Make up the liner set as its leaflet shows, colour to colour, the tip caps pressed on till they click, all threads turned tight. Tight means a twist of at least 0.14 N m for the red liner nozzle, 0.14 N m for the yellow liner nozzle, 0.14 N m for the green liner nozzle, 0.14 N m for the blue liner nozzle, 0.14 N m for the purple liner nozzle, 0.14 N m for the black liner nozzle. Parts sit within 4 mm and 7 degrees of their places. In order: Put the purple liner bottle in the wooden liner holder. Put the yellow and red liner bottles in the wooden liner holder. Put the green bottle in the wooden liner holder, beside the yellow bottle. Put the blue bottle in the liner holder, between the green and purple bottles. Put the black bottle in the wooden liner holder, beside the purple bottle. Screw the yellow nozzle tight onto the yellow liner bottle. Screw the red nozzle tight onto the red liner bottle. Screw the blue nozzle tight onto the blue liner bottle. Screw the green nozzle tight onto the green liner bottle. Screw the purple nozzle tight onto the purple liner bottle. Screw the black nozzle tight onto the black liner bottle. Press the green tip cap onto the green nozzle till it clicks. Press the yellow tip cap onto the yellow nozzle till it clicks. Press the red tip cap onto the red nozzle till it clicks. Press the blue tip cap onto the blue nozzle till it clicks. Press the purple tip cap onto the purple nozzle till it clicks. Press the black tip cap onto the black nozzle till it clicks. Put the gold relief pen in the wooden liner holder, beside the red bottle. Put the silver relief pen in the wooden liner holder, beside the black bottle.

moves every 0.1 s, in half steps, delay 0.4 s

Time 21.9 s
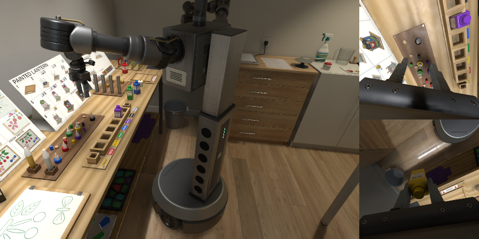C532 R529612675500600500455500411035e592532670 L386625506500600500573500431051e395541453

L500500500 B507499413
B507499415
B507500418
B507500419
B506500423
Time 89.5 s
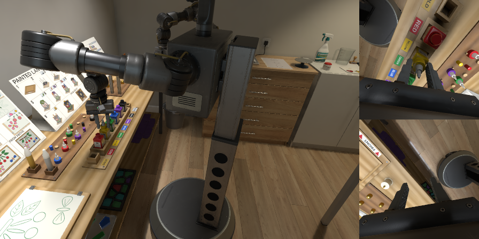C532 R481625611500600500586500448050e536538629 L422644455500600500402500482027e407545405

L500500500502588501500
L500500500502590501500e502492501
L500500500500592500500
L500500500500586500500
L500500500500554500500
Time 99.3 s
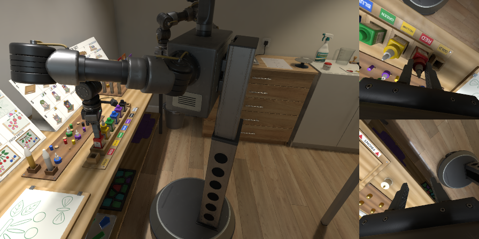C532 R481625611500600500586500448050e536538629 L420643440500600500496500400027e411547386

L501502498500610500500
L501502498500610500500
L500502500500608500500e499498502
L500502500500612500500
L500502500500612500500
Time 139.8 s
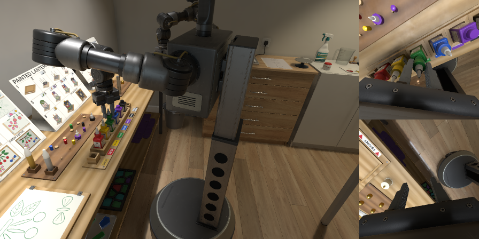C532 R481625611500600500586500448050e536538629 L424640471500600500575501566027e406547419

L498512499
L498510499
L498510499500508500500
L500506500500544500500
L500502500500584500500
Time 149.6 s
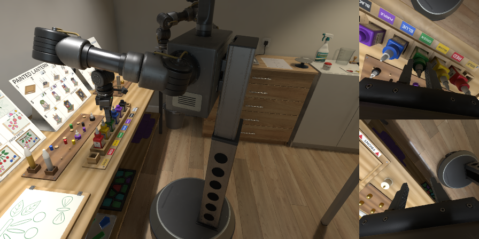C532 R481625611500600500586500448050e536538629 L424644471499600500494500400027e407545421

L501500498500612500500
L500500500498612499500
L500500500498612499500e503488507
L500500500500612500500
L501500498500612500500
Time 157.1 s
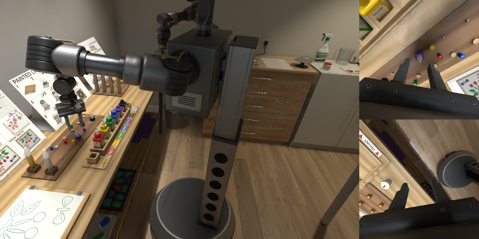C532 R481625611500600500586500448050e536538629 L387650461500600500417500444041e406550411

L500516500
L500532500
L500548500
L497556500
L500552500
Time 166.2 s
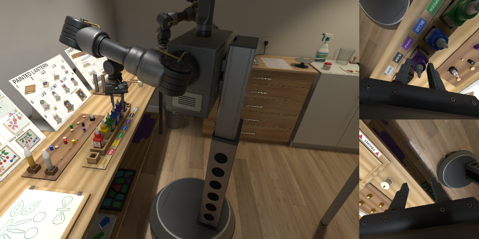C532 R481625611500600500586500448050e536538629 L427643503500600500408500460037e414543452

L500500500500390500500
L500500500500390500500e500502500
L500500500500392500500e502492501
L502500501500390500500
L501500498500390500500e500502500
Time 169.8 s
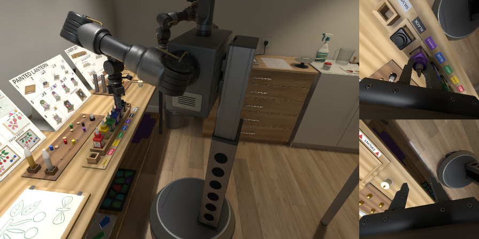C532 R481625611500600500586500448050e536538629 L427643503499600500537500407027e416538454

L500500500500614500500e510486510
L500500500498612499500e504498505
L501500498500612500500
L501500498500612500500e497504498
L501500498500612500500
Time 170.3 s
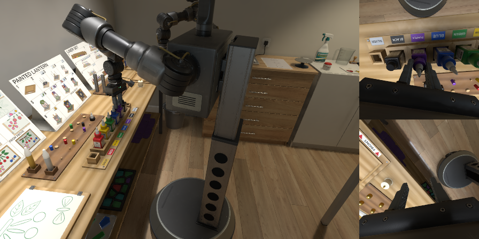C532 R481625611500600500586500448050e536538629 L427643503499600500440500420027e419533456

L501502498498612499500e497506498
L501502498498612499500
L501500498498610499500e498502499
L501500498498612499500
L501500498500610500500e502500501
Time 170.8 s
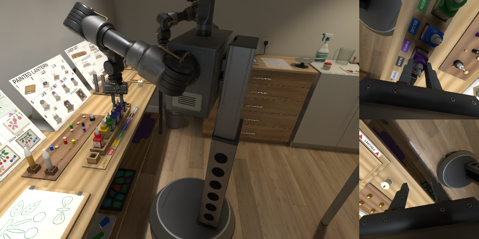C532 R481625611500600500586500448050e536538629 L427644503499600500401499511027e419533456

L501500498500610500500e497506498
L500500500498614499500
L500500500498612499500
L500500500498604499510
L501500498500566500500
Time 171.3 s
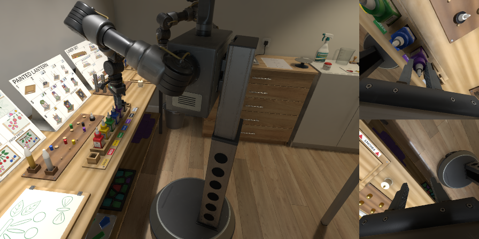C532 R481625611500600500586500448050e536538629 L428644503499600500458499591027e419533456

L500500500500526500500
hold
L498500499500492500500
L501500498500456500500
L501500498500418500500
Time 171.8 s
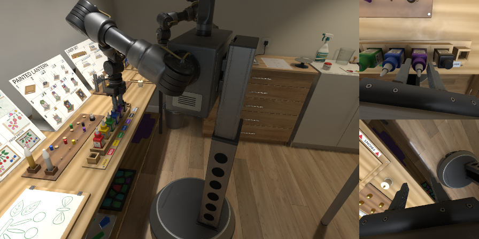C532 R481625612500600500586500448050e536538629 L428644503500600500537500593037e421531458

L500500500500402500500
L500500500500396500500
L500500500500396500500
L500500500502396501500e491516491
L500500500502396501500
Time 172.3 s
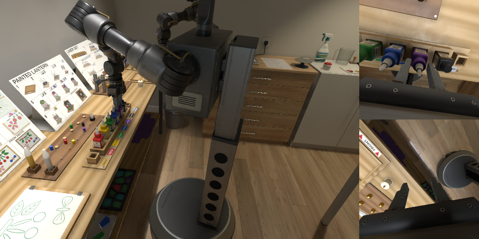C532 R481625612500600500586500448050e536538629 L428644503500600500499500600037e419534456

L500498500500398500500
L500500500501398498500
L500500500500406500500
L500500500500440500500
L500500500500478500500
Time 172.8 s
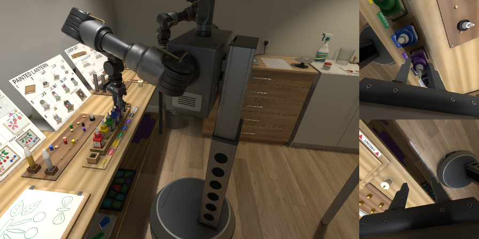C532 R481625611500600500586500448050e536538629 L428644503500600500417500556037e416539454

hold
L500500500500500500478
hold
hold
hold
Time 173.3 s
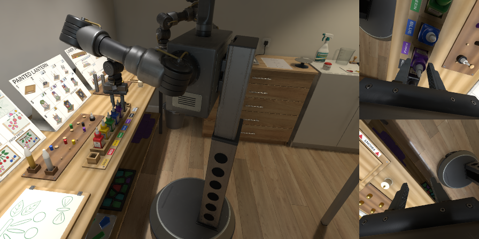C532 R481625611500600500586500448050e536538629 L427644503500600500400500504037e414542452

L501500498500506500500
L501500498500538500500
L501500498500574500500e510480510
L501500498500590500500
L501500498500592500500
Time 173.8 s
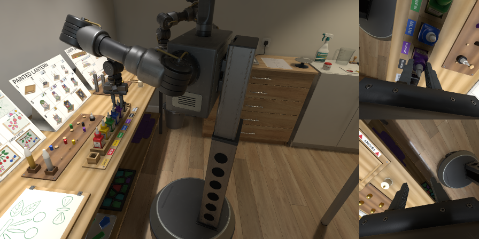C532 R481625611500600500586500448050e536538629 L427644503500600500400500504027e414542452

L500500500500592500500
L500500500500586500500
L501500498500554500500
L501500498500520500500
hold
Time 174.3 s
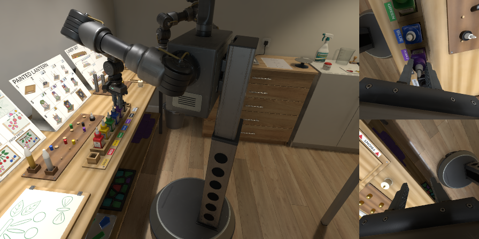C532 R481625612500600500586500448050e536538629 L427644503500600500427500568027e417537454

hold
L501500498500532500500
L501500498500560500500
L501500498500562500500e510484510
L501500498500550500500
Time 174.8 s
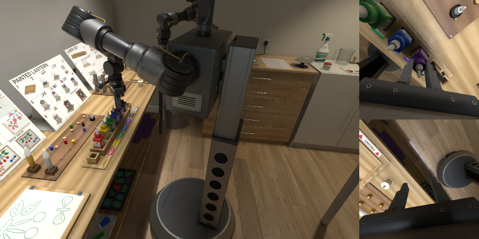C532 R481625612500600500586500448050e536538629 L427644503500600500452500588027e417536455

L501500498500530500500
hold
hold
L498500499498502499511
hold
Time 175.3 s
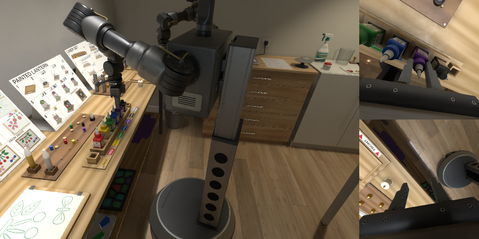C532 R481625612500600500586500448050e536538629 L427644503500600501490499599028e419533456

hold
hold
L500496500500496500500
L502486501500470500500
L500472500500440500500
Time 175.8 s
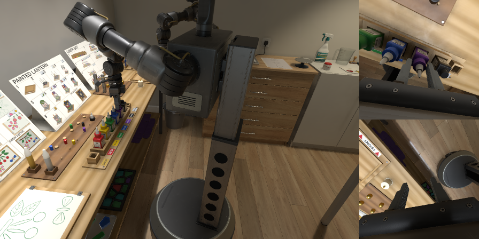C532 R481625611500600500586500448050e536538629 L427644503500600500495500600038e419533457

L501460498500412500500
L500452497500394500500
L497450500499386502500
L490456500500386500500e500484483
L473474500500388500500
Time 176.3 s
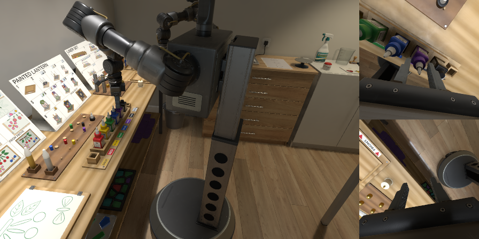C532 R481625612500600500586500448050e536538629 L427640503500600500465500594038e418532454

L454492499500384500503
L441512497500386500500
L435526498500386500500
L436536496500386500500
L440540498500386500500
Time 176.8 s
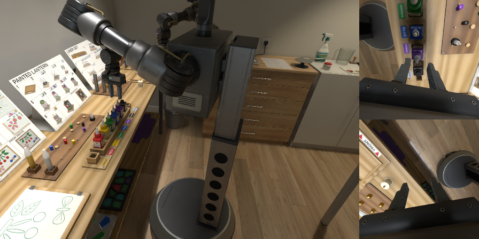C532 R481625612500600500586500448050e536538629 L424630503500600500401500517038e417531449

L442542498499386502500
L441542497499386502500e489554502
L440542498500386503500e492550504
L441542500502388501500e495548506
L450536498502404501500e496548505
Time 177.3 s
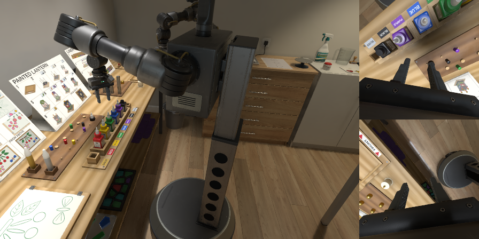C532 R481625611500600500586500448050e536538629 L407638503501600500437500422041e412545447

L460528498499422502500e500540510
L477516498499456502500
hold
L500498500502498501500
hold
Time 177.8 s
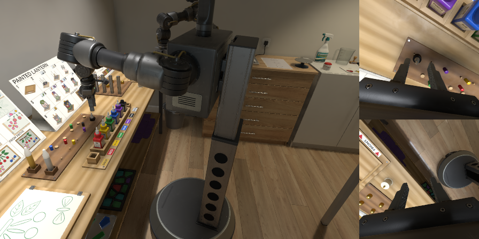C532 R481625611500600500586500448050e536538629 L392648502500600500529500404041e410558448

hold
L500516500
L502532501
L502548501
L500556500
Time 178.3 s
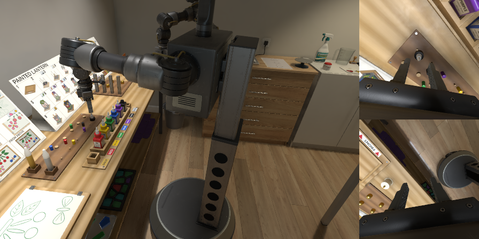C532 R481625611500600500586500448050e536538629 L390650502500600500542500409041e410559448

L500552500
L502540501500500500474
L500522500
hold
hold
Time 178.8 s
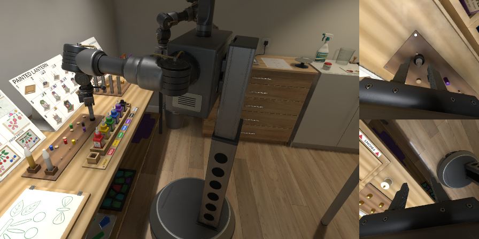C532 R481625611500600500586500448050e536538629 L391661502500600500541500409041e411567450

hold
hold
L500496500
L503474500500498500500
L510450503500486500500
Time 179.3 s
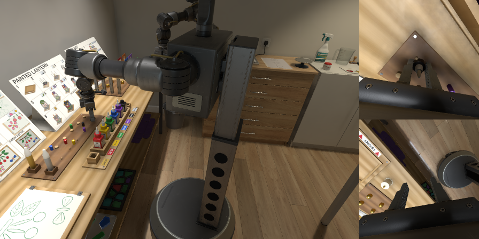C532 R481625611500600500586500448050e536538629 L391664502500600500541500409027e411569451

L537438517500448500500
L565442527498410499500
L575446532498396499500e506490512
L574452534500396500500e506478519
L574456534500394500500e513454529
L574458531500394497500e517442532
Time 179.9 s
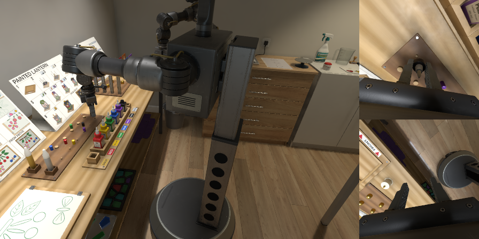C532 R481625611500600500586500448050e536538629 L394656504500600501556501417027e410565449

L574460531500394497500e520450534
L577462533501394498500e523454536
L568476529500408500500e523468536
L549500521500432500500e519484531
L531512512501458498500e512500521
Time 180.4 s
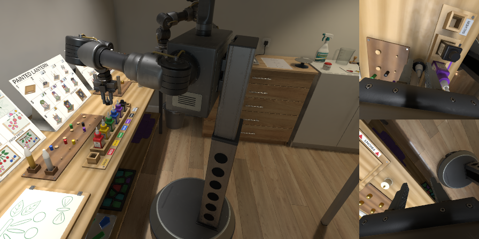C532 R481625611500600500586500448050e536538629 L414643512499600500600501500027e413556455

L513510507501480498500
hold
hold
hold
L501504498
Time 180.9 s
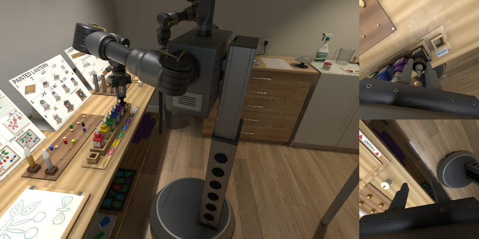C532 R481625612500600500586500448050e536538629 L429639519500600500574500567027e418550463

L501508498
L498512499
L498512499
L501510498
L501506498500508500500
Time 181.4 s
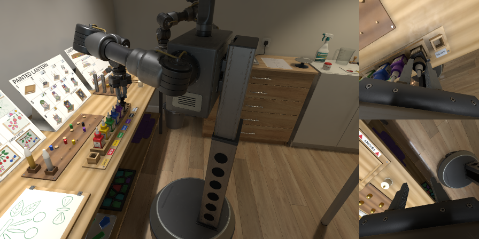C532 R481625611500600500586500448050e536538629 L429640519500600500573500568027e418550463

L500504500500546500500
L500502500500586500500
L500502500500606500500e510474510
L500502500500610500500
L500504500500608500500
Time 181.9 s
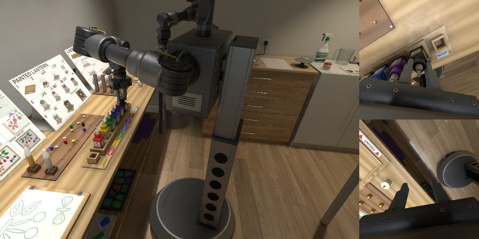C532 R481625611500600500586500448050e536538629 L429642519500600500577500563027e418551463

L501502498500610500500e511474508
L501502498500610500500
L500504500500610500500
L500502500499608502500e517474514
L500502500499608502500
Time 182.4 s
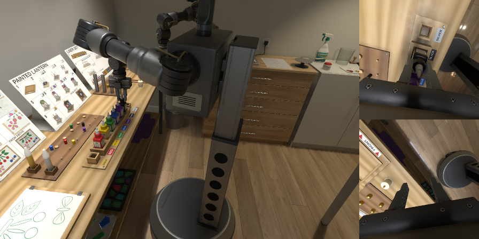C532 R481625611500600500586500448050e536538629 L429643519500600500596500472027e420544465

L500502500500610500500
L501502498500608500500e505492504
L501502498500608500500e500500500
L500502500500608500500e500502500
L500502500500610500500e500504503
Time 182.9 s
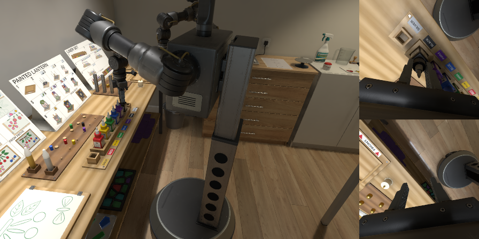C532 R481625611500600500586500448050e536538629 L429643519500600500527500404027e424538468

L500502500500610500500
L500502500500610500500e497504498
L500502500500610500500e497508500
L500502500500608500500e499506502
L500502500500610500500e500500500
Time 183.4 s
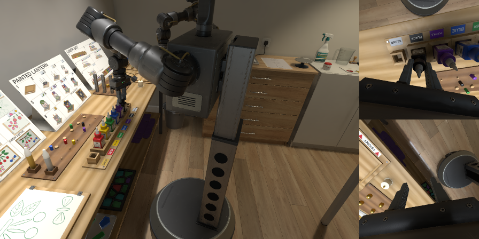C532 R481625611500600500586500448050e536538629 L429643519500600500433500426027e425537468

L500502500500608500500e500502500
L500502500500608500500e498504499
L500502500500610500500e498502499
L500502500500610500500e497506500
L500502500500610500500
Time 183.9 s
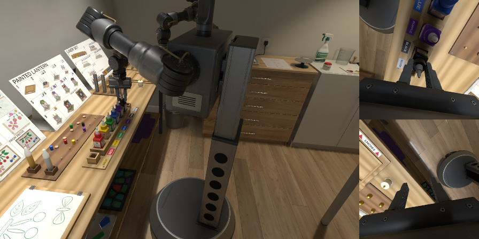C532 R481625611500600500586500448050e536538629 L429643519500600500402500518027e424537468

L500502500500608500500e500502500
L502502501500610500500
L500502500498602499500
L500502500500564500500
L501502498500522500500
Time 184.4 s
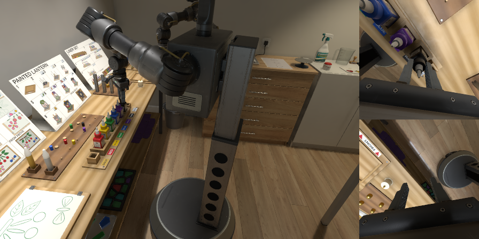C532 R481625611500600500586500448050e536538629 L429643519500600500463500593027e424537468

hold
hold
L501500498500500500510
L501500498500492500500
L500500500500454500500
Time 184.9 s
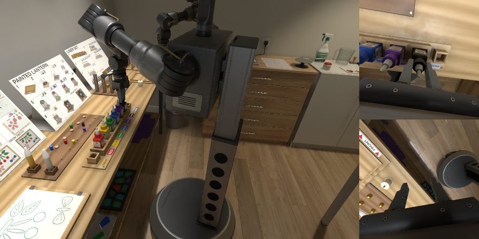C532 R481625611500600500586500448050e536538629 L429643519500600500521500598027e426535469

L500498500500414500500
L500498500501396498500
L500500500500392500500
L500500500500390500500
L500500500500392500500
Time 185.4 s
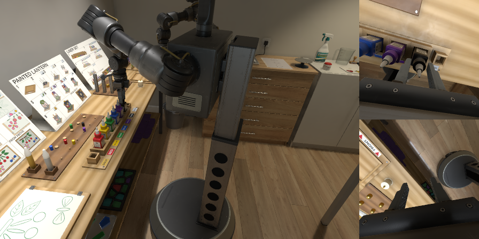C532 R481625611500600500586500448050e536538629 L429643519500600500489500599037e425537468

L500500500500392500500
L500500500500392500500
L500500500500390500500
L500500500500392500500
L500500500500392500500e494518495
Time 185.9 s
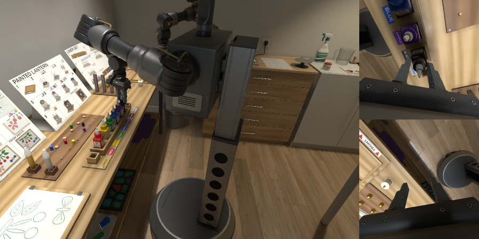C532 R481625611500600500586500448050e536538629 L429643519500600500410500544037e421545465

L501502498500392500500e498504499
L501500498499392502500
L500500500499392502500e500500500
L500500500500394500500e500500500
L500500500500392500500e502494501
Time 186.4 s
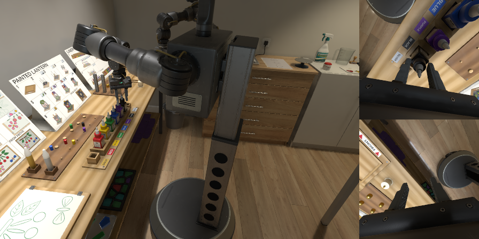C532 R481625611500600500586500448050e536538629 L429643519500600500415500447037e418550464

L500500500500390500500e500498500
L500500500500392500500e502494501
L500500500500392500500
L501500498500390500500e500500500
L500500497500392500500e502496501
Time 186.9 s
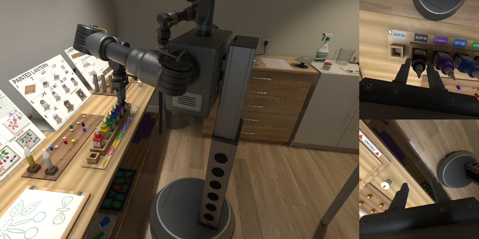C532 R481625611500600500586500448050e536538629 L429643519500600500500500400037e419550464

L500498500500392500500e502494501
L500498500500392500500e500500500
L500500500500392500500e502496501
L501502498500392500500e500500500
L500500500500390500500e498506499
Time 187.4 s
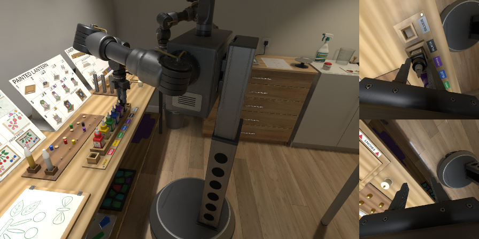C532 R481625611500600500586500448050e536538629 L429643519500600500584500446037e419550464

L500498500500390500500e500502500
L498500499500398500500
L500500500500436500500
hold
hold
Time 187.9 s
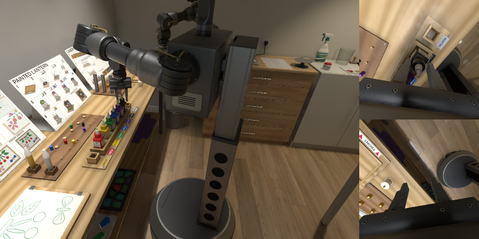C532 R481625611500600500586500448050e536538629 L429643519500600500591500542037e419550464

L501500498500500500478
hold
hold
hold
L500500500500508500500
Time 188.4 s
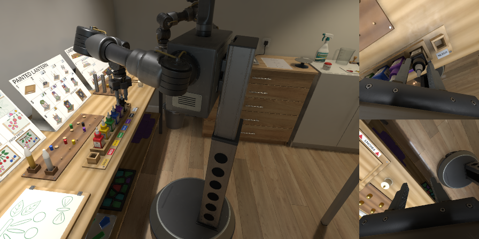C532 R481625611500600500586500448050e536538629 L429643519500600500575500566037e418552464

L500500500500546500500e505482504
L500500500500588500500
L500500500500610500500
L500500500500612500500
L500500500500610500500e511470508
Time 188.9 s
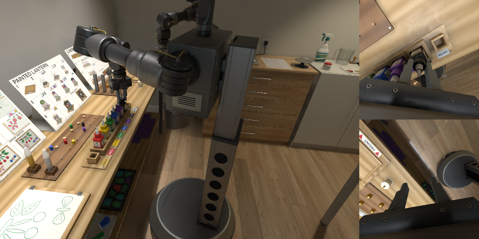C532 R481625611500600500586500448050e536538629 L429643519500600500583500555027e419550464

L502500501500612500500
L502500501500612500500
L502500501500612500500e514472508
L502500501500612500500
L501500498500612500500
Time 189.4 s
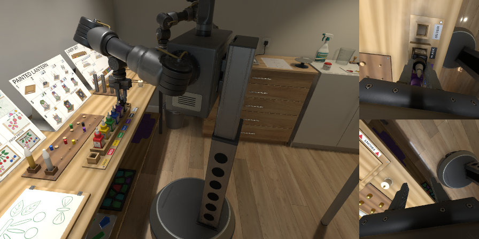C532 R481625611500600500586500448050e536538629 L429643519500600500591500458027e421543466

L501500498500612500500e505490504
L501500498501612498500e498500499
L500500500500612497500e498502499
L500500500498612499500e498504499
L500500500500612500500e500502500
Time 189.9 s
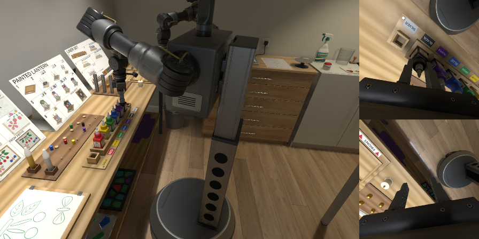C532 R481625612500600500586500448050e536538629 L429643519499600500510500400027e424538468

L501500498500612500500e498500499
L501500498500612500500e497502498
L500500500500612500500e500500500
L500500500500612500500e498504499
L500500500500612500500
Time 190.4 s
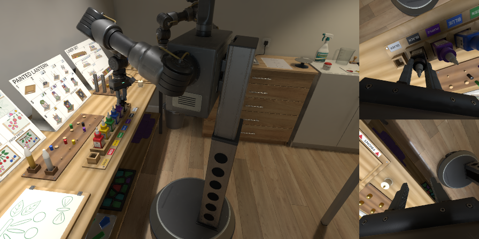C532 R481625612500600500586500448050e536538629 L429644519500600500419500441027e424538468

L500500500500612500500e500500500
L501500498500612500500e500500500
L500500500500610500500e498502499
L500500500498612499500e497504498
L500500500498612499500
